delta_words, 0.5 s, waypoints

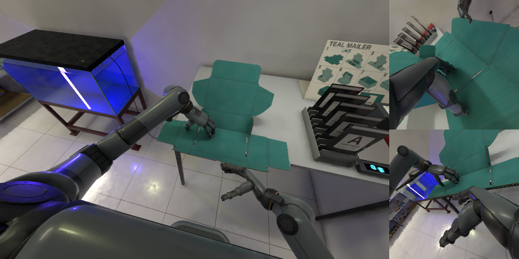R 109 542 184, -91 40 7, 14 15 98, 96, tips 17 -13 122, 29 106 123, 6 106 125, -18 107 121. L 22 572 431, 4 100 7, -96 1 29, 96, tips 18 10 121, 29 -106 123, 6 -108 124, -18 -107 121. Base. Camera 1368, 0 79 61, 100 0 0

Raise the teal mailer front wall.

R right 10 up 18 away 21 tipnear 3 ccw 4 tipright 11t500501500i500501500m500504499r500500500 L left 1 down 15 near 2 tipleft 1t501498501i500500500m500499502r500500500 B500500500
